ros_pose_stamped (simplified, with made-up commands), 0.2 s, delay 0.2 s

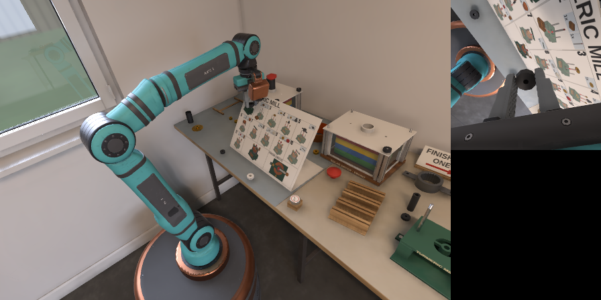R 465 69 281, -1 0 -100, 98 -21 -1, 25. Base. Camera -32 -697 754, 33 73 -60, 85 -51 -15
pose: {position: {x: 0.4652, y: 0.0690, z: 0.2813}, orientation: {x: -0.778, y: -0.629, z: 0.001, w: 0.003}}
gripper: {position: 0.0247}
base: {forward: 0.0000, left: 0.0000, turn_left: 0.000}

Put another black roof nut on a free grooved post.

pose: {position: {x: 0.5776, y: 0.0136, z: 0.3094}, orientation: {x: -0.756, y: -0.655, z: -0.001, w: 0.001}}
gripper: {position: 0.0189}
base: {forward: -0.0001, left: -0.0002, turn_left: 0.000}
